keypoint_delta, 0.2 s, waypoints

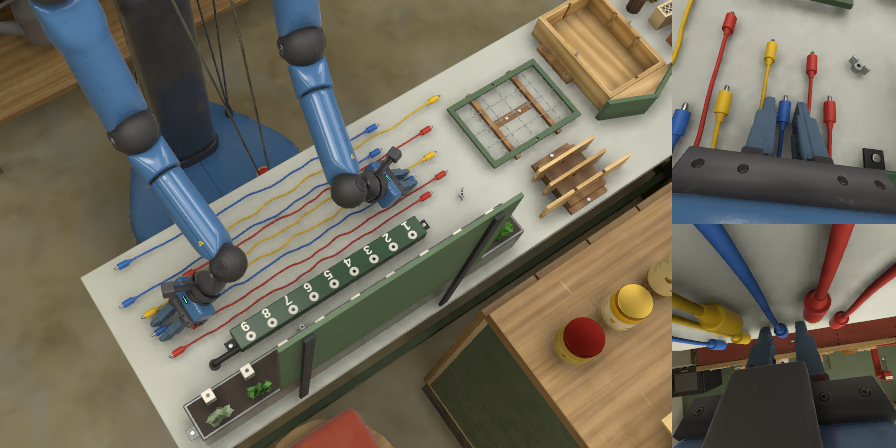R -272 1601 400, -63 64 -44, 57 0 -82, 26. L 251 1601 755, 64 64 42, 55 0 -84, 21. Base. Camera 1620, 5 93 37, 100 -6 0

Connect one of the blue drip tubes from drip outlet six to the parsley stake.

R500502500515500480486501523 L500501500488500517511500482 B500500500
